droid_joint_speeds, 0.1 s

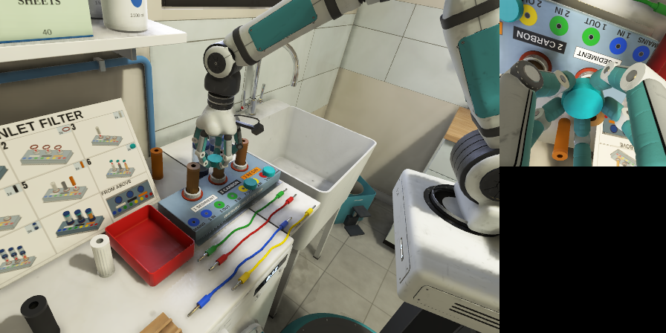R joints 0 29 100 0 51 -37, 607 5 177, 0 0 -100, 80 60 0, 36, tips 0 -25 146, 24 -8 146, 16 21 146, -16 21 146, -25 -8 146. Torso joints 746. Base. Camera 351 577 599, 23 -79 -57, -92 -36 14

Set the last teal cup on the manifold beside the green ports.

[0.06, -0.12, 0.41, 0.00, -0.28, -0.06, 0.87, 0.000, 0.000, 0.000, 0.000, 0.000, 0.000, 0.000, 0.000, 0.000, 0.000, 0.000, 0.000, 0.000, 0.000, 0.000, 0.000, 0.000, 0.000, 0.00]
